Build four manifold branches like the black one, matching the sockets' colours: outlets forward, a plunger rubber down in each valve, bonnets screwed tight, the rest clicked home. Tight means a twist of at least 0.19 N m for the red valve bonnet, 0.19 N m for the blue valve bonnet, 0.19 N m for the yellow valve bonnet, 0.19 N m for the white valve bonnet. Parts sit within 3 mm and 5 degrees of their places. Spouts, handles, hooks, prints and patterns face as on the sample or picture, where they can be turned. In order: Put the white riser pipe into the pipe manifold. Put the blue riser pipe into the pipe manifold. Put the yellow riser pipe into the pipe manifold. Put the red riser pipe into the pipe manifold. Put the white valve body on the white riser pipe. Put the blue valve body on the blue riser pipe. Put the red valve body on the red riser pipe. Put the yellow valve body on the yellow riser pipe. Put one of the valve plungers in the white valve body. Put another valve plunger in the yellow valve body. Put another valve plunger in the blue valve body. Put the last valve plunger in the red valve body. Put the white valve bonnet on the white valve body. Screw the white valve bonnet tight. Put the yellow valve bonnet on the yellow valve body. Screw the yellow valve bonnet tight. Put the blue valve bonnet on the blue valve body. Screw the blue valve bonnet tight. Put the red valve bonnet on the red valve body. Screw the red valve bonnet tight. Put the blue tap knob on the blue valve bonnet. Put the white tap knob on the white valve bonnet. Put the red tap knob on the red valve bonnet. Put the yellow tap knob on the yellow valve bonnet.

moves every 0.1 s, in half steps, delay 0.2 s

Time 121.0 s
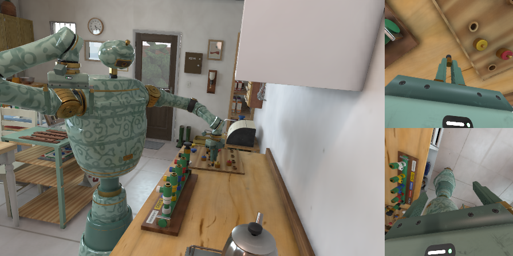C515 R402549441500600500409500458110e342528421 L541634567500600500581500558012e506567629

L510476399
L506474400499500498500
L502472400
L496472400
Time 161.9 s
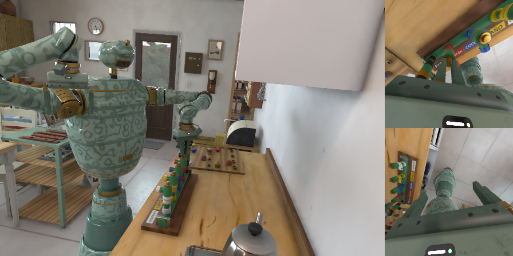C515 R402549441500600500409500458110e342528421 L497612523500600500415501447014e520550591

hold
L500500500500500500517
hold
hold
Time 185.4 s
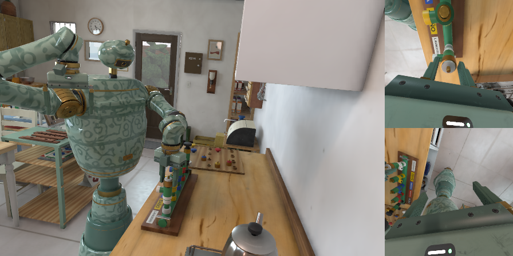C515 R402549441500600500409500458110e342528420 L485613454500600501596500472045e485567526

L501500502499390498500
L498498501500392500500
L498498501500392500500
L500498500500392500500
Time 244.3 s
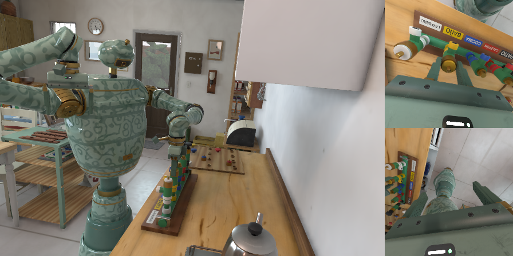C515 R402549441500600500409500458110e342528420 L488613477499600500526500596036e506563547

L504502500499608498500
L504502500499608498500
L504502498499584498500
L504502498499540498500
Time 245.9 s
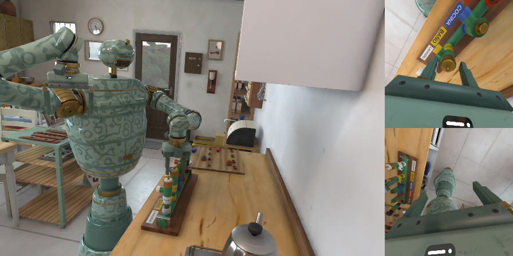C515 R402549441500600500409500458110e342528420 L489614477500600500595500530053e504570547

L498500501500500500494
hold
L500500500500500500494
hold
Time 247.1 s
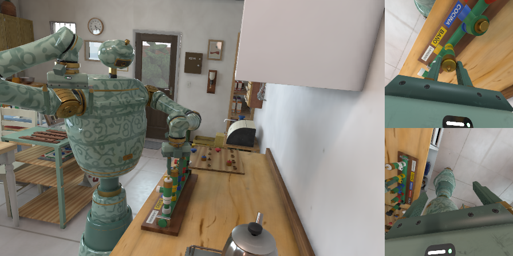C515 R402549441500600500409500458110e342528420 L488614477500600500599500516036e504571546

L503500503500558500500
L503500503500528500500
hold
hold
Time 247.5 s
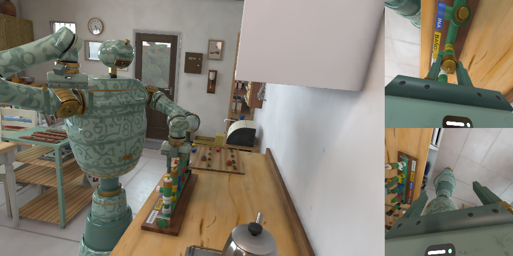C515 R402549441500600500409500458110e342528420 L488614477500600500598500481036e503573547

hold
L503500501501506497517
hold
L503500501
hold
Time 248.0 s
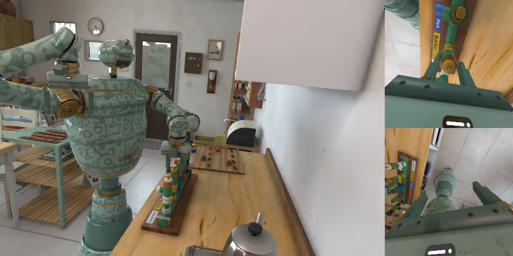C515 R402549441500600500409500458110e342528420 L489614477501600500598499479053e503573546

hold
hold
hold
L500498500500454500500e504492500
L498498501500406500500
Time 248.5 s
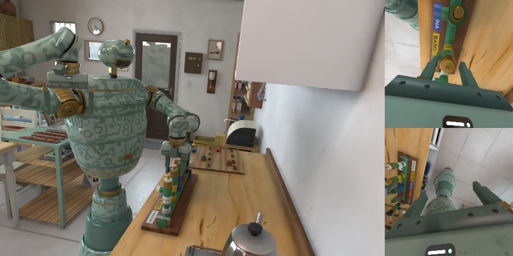C515 R402549441500600500409500458110e342528420 L489614477501600500597499478053e503573546

L499498503500392500500
L501498502500392500500
L500500500498392501500e507478501
L500500500498392501500
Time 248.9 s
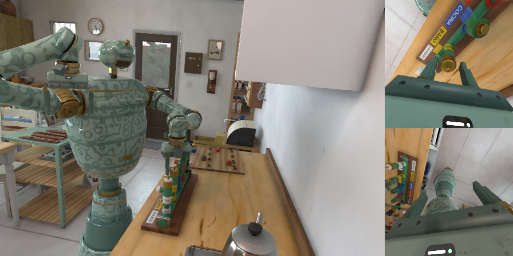C515 R402549441500600500409500458110e342528420 L489614477501600501586499551053e505567547

L498498501500392500500
L498498501500392500500
L500500500500392500500
L501500502501392502500
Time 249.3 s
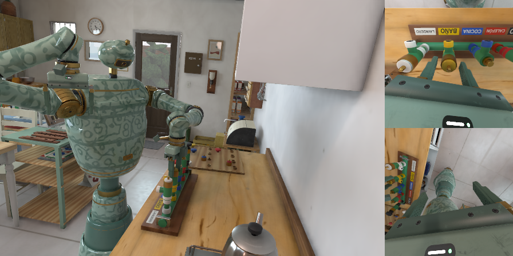C515 R402549441500600500409500458110e342528420 L489614477501600500520500598053e507562547

L501498502500392500500
L498494501500400500500
L498474501500438500500
L502454506500478500500
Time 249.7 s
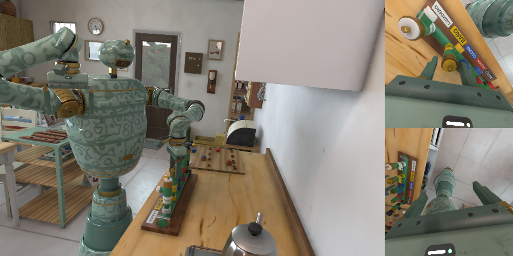C515 R402549441500600500409500458110e342528420 L489614477500600500443500582053e507555547

L517454525500494500500
L532466547500496500500
L548490569500494500500
L558512582501492502500e537516584
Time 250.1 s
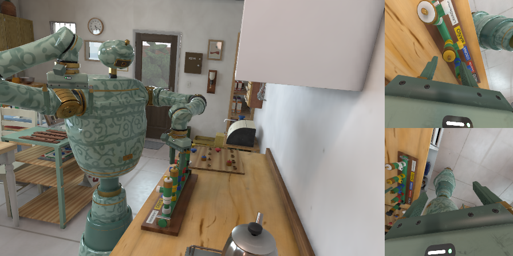C515 R402549441500600500409500458110e342528420 L492605482500600500434500575053e511548553

L562522587501492502500
L563522589502492499500
L559522590502492499500
L557522591500492500500
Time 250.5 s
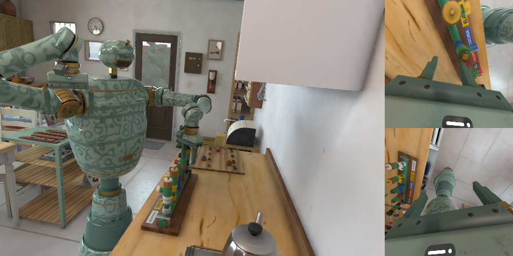C515 R402549441500600500409500458110e342528420 L506608501500600500429500571053e518551573

L555522592500492500500
L551522593502492499500
L548522595502492499500
L544522597502492499500
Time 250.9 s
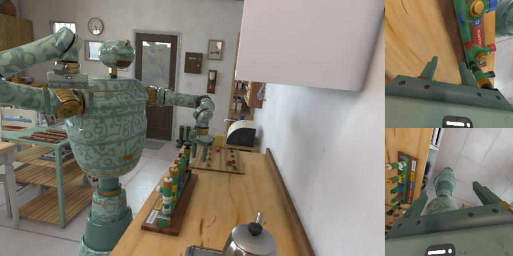C515 R402549441500600500409500458110e342528420 L518613522500600500425500566053e519555594

L541522600500492500500
L535522600500492500500
L531522602502492499500
L526522604503490501500
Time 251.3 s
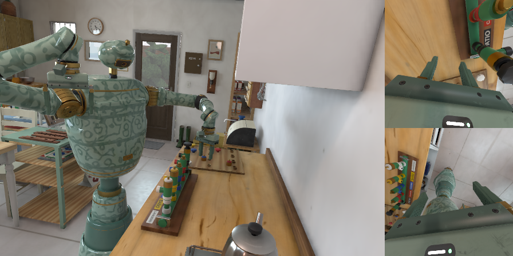C515 R402549441500600500409500458110e342528420 L527618544500600500421500561053e515557615

L519522605501490502500
L515522604500492500500
L509520607500492500500
L503520607502492499500
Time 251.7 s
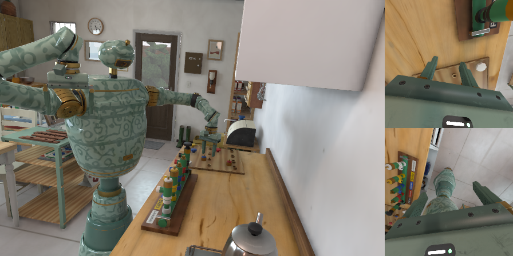C515 R402549441500600500409500458110e342528420 L531624567500600500417500556053e505556633

L498522607502492499500
L496522606500492500500
L496520606500492500500
L496522606500492500500
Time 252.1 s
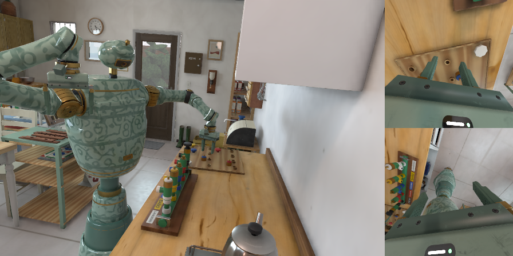C515 R402549441500600500409500458110e342528420 L531628591500600500414500551053e492552648

L496528606500492500500
L496534597500492500500
L497542571502494499500
L499544539502496499500
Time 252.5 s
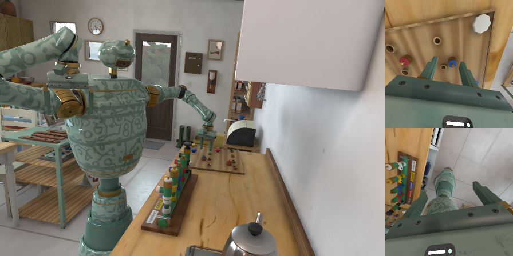C515 R402549441500600500409500458110e342528420 L530635613500600500411500545053e481547656

L500528515
hold
hold
hold
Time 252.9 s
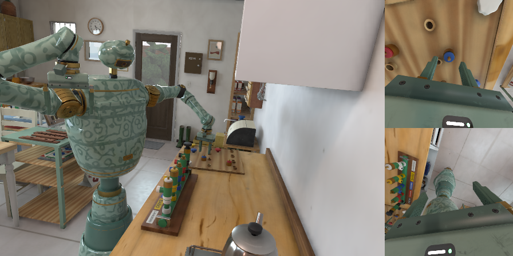C515 R402549441500600500409500458110e342528420 L530641619500600501410500544053e481548656

L500500500
L500502500
L500518500
L500534500
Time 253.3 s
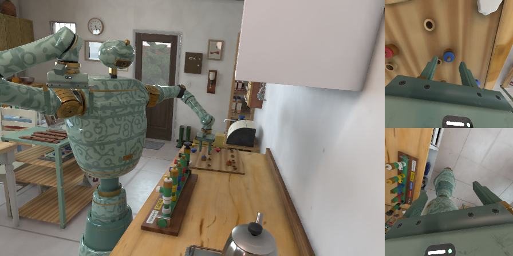C515 R402549441500600500409500458110e342528420 L530641619500600501410500544053e481548656

L500542500
L500542500
L500532500
L500520500500498500500
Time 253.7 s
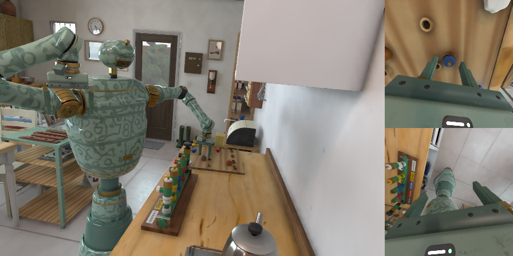C515 R402549441500600500409500458110e342528420 L530650619500600501410500544053e485550653

L497510499
L498504501
L500500500
hold
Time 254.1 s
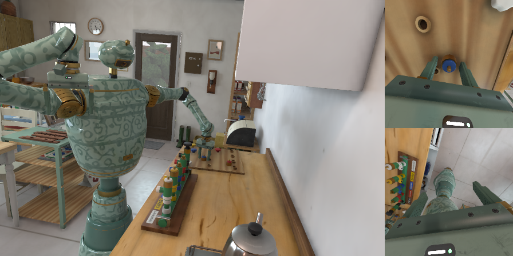C515 R402549441500600500409500458110e342528420 L530653619500600501410499543053e486551653

L500498500500500500460
L500500500500500500460
L500500500500500500462
hold
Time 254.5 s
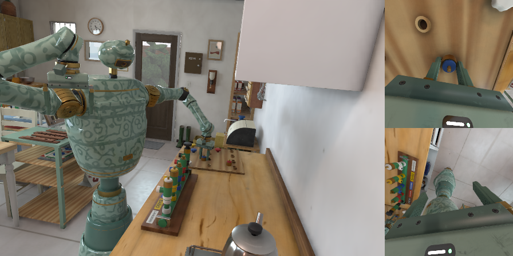C515 R402549441500600500409500458110e342528420 L530653619500600501410499543035e486551653

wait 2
L498476501
L500454496
L508454466500490500500
L516466435500480500500
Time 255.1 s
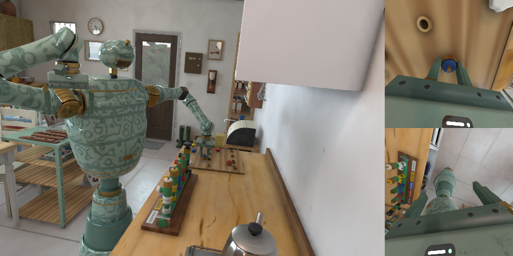C515 R402549441500600500409500458110e342528420 L530648618500600501410500543035e484550654

L523472413500474500500
L527470402500470500500
L526468401500468500500
L524468401500468500500e553516450
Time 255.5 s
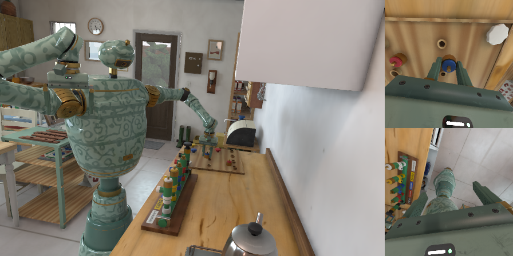C515 R402549441500600500409500458110e342528420 L535641601500600501403500525035e492553648

L520468401499468498500
L517464400499468498500
L511466400498466501500
L504466399498464501500
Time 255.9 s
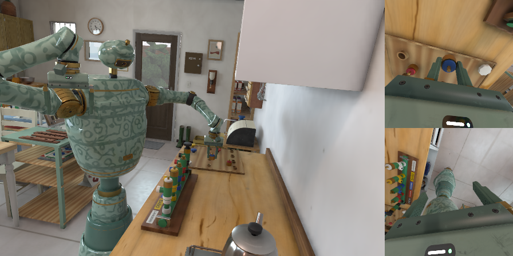C515 R402549441500600500409500458110e342528420 L540634579500600501400500501035e503556637

L498464399500464500500
L489464401500464500500
L479464403498464501500
L471462404498464501500
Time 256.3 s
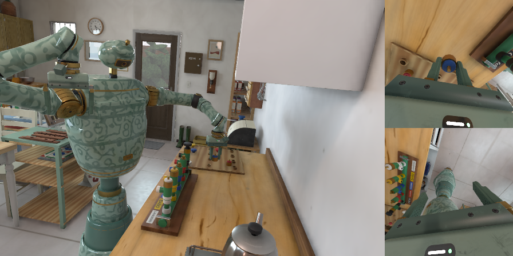C515 R402549441500600500409500458110e342528420 L540626556500600501404500473035e512557621

L460462408500464500500
L452464414500464500500
L441466418500464500500
L432466424500466500500
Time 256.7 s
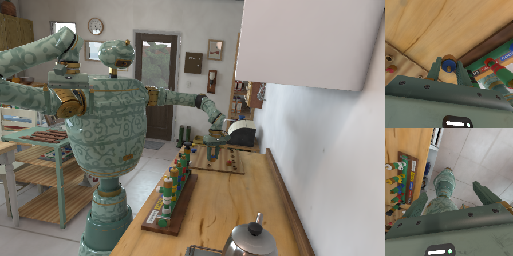C515 R402549441500600500409500458110e342528420 L532619536500600500415500448035e518554606

L426468431500468500500
L421468435498468501500
L420468436498468501500
L420468436498468501500
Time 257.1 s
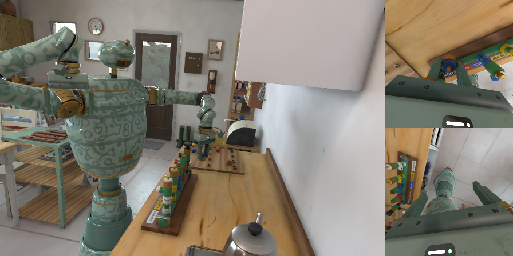C515 R402549441500600500409500458110e342528420 L516612519501600500430501428035e520548591

L421468435500468500500
L425472438500470500500
L438488450498474501500
L456506466498480501500
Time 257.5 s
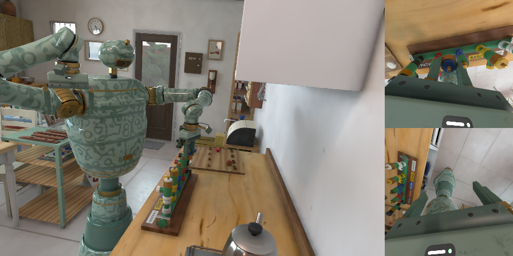C515 R402549441500600500409500458110e342528420 L498605505501600501449501414035e518540574

L478508483
L494502496
hold
hold
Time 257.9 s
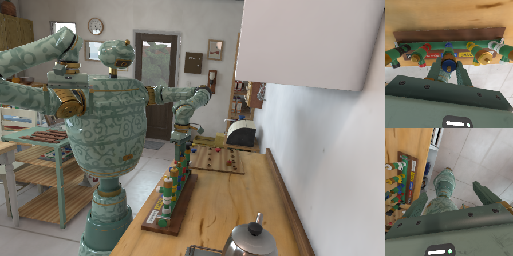C515 R402549441500600500409500458110e342528420 L493606500501600500457500410035e516539567

L501514502
L501528502501498502500
L501528502
L500522500
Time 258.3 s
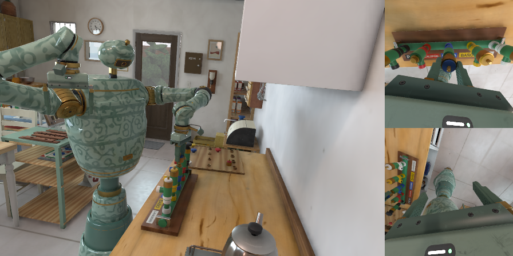C515 R402549441500600500409500458110e342528420 L493609500500600500458500409035e516541567

L498512501
hold
hold
hold
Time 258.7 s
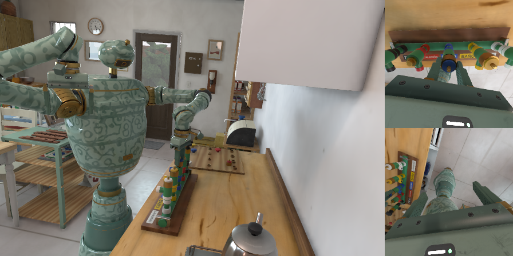C515 R402549441500600500409500458110e342528420 L492612500500600500458500409035e516543567

L501502502500544500500
L501502502500586500500
L500502500499600498500
L500502500499602498500
L500502500500602500500
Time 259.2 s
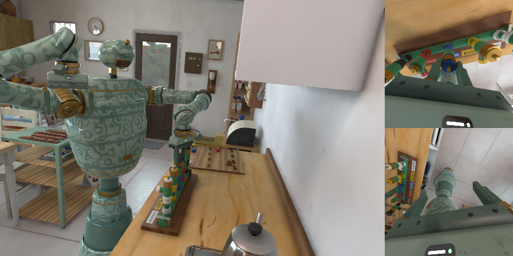C515 R402549441500600500409500458110e342528420 L492612500499600500425500434035e517547568

L500502500500604500500
L500502500499604498500
L500502500499602498500
L500502500500602500500e498536501
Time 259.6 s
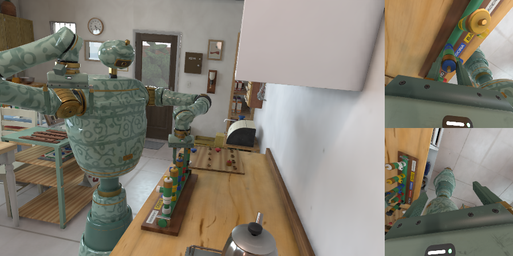C515 R402549441500600500409500458110e342528420 L492612500500600501400500505035e517552568

L500502500500602500500
L500502500498602501500
L500502500498602501500
L500502500500602500500
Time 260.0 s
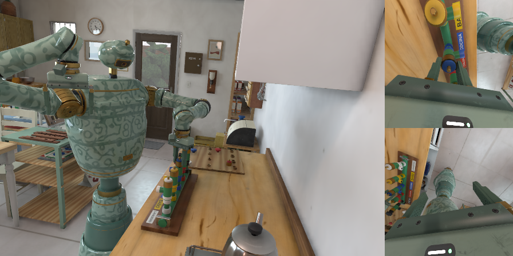C515 R402549441500600500409500458110e342528420 L493612500500600501432500573035e516559568

L500502500500604500500e494538500
L500502500498604501500
L500502500498602501500
L500500500500602500500
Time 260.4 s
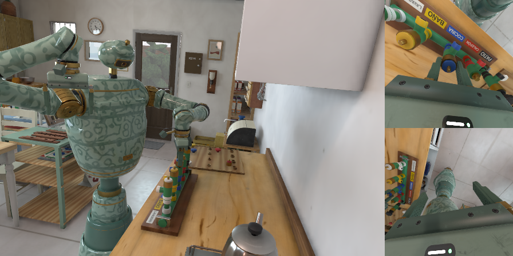C515 R402549441500600500409500458110e342528420 L493612500500600501502499600035e515566568

L500500500500604500500e488536498
L501500502500602500500
L501500502500600500500
L501500502500602500500
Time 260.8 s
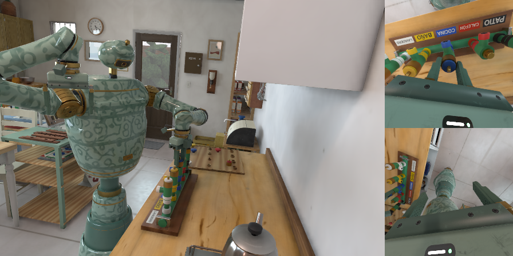C515 R402549441500600500409500458110e342528420 L492612500500600500572500570035e513573568

L501500502500602500500
L501500502500600500500
L501500502500600500500e497506497
L501500502502600499500
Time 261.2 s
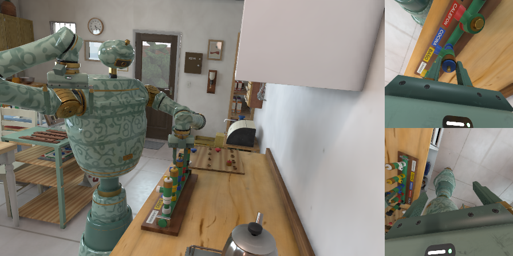C515 R402549441500600500409500458110e342528420 L492612500500600500600500499035e511579567

L501500502502592499500
L501500502500558500500
hold
hold
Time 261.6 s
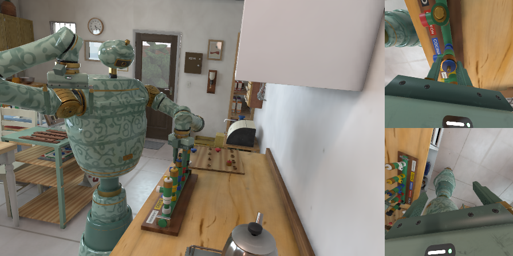C515 R402549441500600500409500458110e342528420 L492612500500600500576500435035e510581567

hold
L501500502502500499510
hold
L500500500
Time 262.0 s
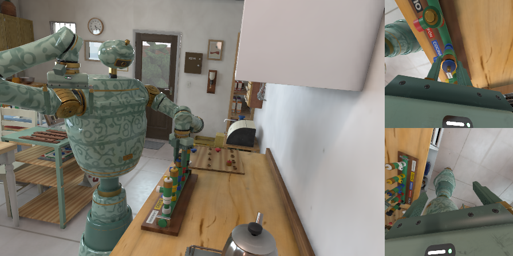C515 R402549441500600500409500458110e342528420 L492612500500600500573500432046e510581566

hold
L500500500500474500500
L498498501500430500500
L498498501500402500500
L501498502500394500500e513472505
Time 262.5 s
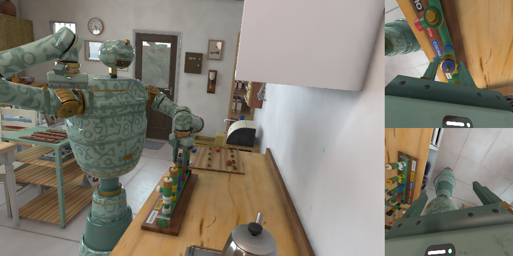C515 R402549441500600500409500458110e342528420 L493613500500600501583500444045e511578567

L501498502498392501500
L500500500500392500500
L498500501500392500500
L498498501500392500500e508472503
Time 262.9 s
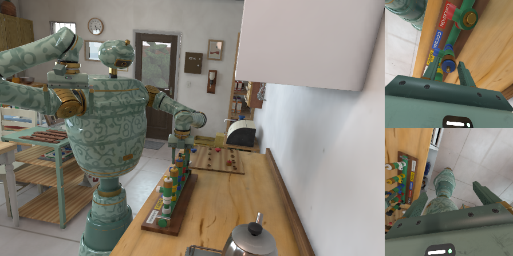C515 R402549441500600500409500458110e342528420 L493612500500600500598500522045e514571568

L500498500500392500500
L500498500500392500500
L500498500500394500500
L498498501500392500500
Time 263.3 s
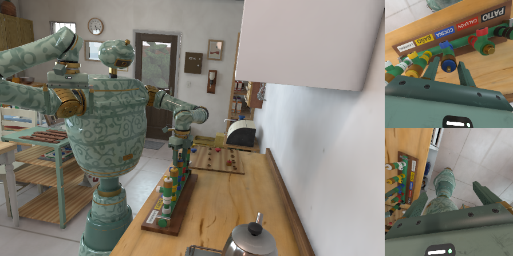C515 R402549441500600500409500458110e342528420 L493612500500600500550500587045e516564568

L498498501500392500500
L499498503500394500500e503472497
L501500502500392500500
L500500500500392500500
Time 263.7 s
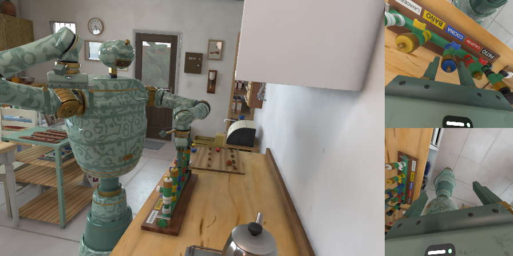C515 R402549441500600500409500458110e342528420 L493612500500600500470500595045e517557568

L500498500500392500500
L498498501500392500500
L498498501500392500500e498474496
L498498501500392500500
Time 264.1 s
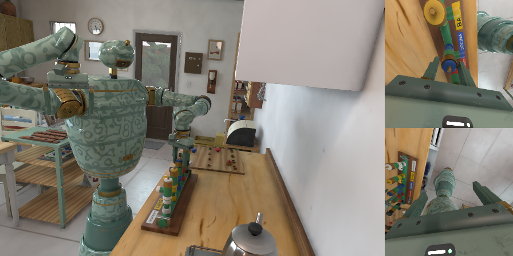C515 R402549441500600500409500458110e342528420 L493612500500600500409500542045e517549568

L500500500500392500500
L500500500500394500500
L499498503500392500500
L499498503500392500500
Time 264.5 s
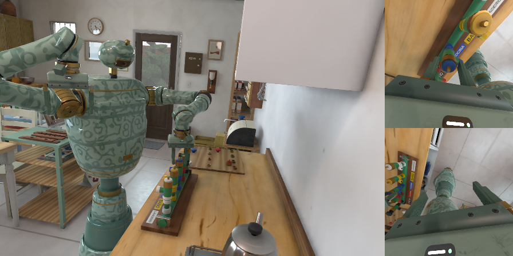C515 R402549441500600500409500458110e342528420 L493612500500600501407501462045e516543567

L500498500500392500500
L500498500498392501500
L498500501498392501500e493476494
L498500501500392500500
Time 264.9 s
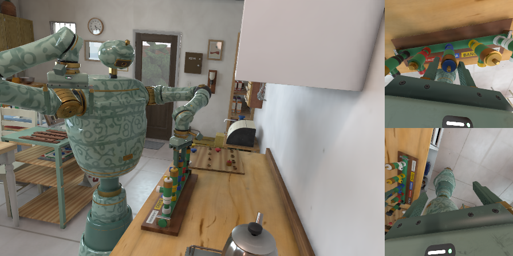C515 R402549441500600500409500458110e342528420 L493612500500600501465501406045e515535565

L500498500500416500500
L500498500500460500500
hold
hold
